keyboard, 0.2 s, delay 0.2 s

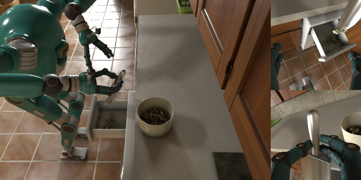R -92 546 603, 87 31 38, 28 31 -91, 10, tips 0 -13 145, 12 13 146, -12 13 146. L -185 590 790, 42 81 -42, -47 -20 -86, 126, tips 0 75 145, 12 -74 147, -12 -74 147. Camera 677, -3 70 71, 100 5 0

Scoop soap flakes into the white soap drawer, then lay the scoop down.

R> d20 r1 w4 i2 e4 j5 x10
